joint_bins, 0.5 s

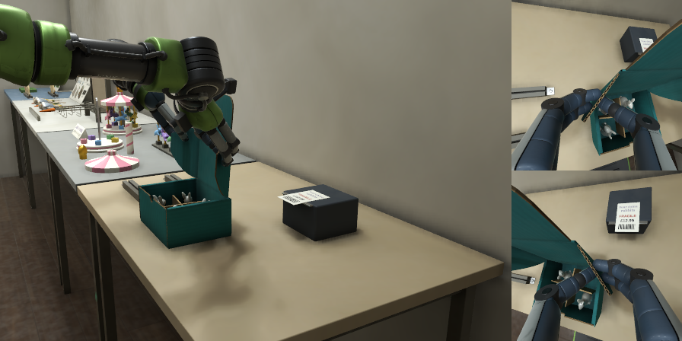R joints -6 -8 91 60 -65 56, 504 -57 177, 53 27 -80, 21 -96 -18, 0, tips 0 -8 141, 12 3 141, -12 13 145. L joints 10 -7 91 61 -80 47, 505 148 176, 53 -27 -80, -22 -96 18, 0, tips 0 9 141, 12 -2 141, -12 -13 145. Torso joints 815. Base. Camera 101 -868 382, 49 83 -25, 86 -50 0

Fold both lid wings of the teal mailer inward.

110 122 132 137 181 189 0 128 129 128 128 127 128 128 127 127 114 118 135 144 175 187 0 128 127 128 128 130 127 128 130 128 128 128 128 128
